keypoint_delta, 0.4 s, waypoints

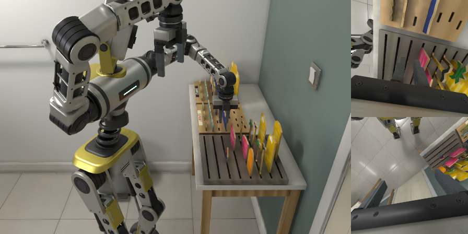R -16 369 874, 0 100 0, 48 0 88, 110. L 217 790 1212, 0 100 0, 100 0 0, 19. Base. Camera 927, -1 54 84, 100 1 0

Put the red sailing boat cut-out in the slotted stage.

R500500500 L501519346500500499500500499 B500500500
